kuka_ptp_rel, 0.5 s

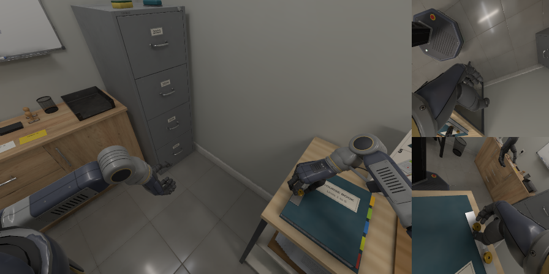R joints 51 65 -69 66 96 -96 -87, 494 -264 52, 0 0 -100, -17 99 0, 25, tips 15 27 124, 24 67 125, 6 67 126, -10 40 66, -22 39 59. L joints 77 66 -92 124 61 -75 -154, 446 217 102, 83 -34 -43, 43 -9 90, 47, tips 15 -16 124, 21 -78 125, 4 -78 125, -13 -78 122, -28 -80 109. Torso joints 527. Base. Camera 116 16 595, 73 14 -66, 19 -98 0

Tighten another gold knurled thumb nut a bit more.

R: PTP_REL {A1 -0.02, A2 -0.39, A3 -0.14, A4 -0.21, A5 -0.32, A6 0.26, A7 -0.35}
R: GRIP(19.7)
R: SET_thumb({thumb_x -0.3, thumb_y 4.1, thumb_z 0.2})
R: SET_index({index_x -0.2, index_y -4.7, index_z -0.1})
R: SET_middle({middle_x 0.0, middle_y -5.1, middle_z 0.0})
L: GRIP(46.8)
